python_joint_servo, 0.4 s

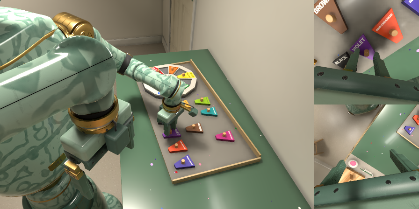R joints 126 17 -97 99 -96 106 -134, 411 -28 378, 0 0 -100, 0 100 0, 110. L joints -1 45 -2 119 91 -128 -121, 331 373 44, -1 0 -100, -15 -99 0, 34. Torso joints 341. Base. Camera 616 -193 749, -39 63 -67, 86 51 -1
right.servo_j([2.195, 0.302, -1.701, 1.734, -1.677, 1.844, -2.338])
right.gripper.move(0.110)
left.servo_j([-0.020, 0.781, -0.041, 2.075, 1.583, -2.229, -2.114])
left.gripper.move(0.034)
torso.move(0.341)
base.move(0.000, 0.000, 0.000)

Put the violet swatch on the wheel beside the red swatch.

right.servo_j([2.196, 0.302, -1.701, 1.733, -1.676, 1.845, -2.338])
left.servo_j([-0.026, 0.746, -0.035, 2.060, 1.536, -2.225, -2.143])
left.gripper.move(0.000)
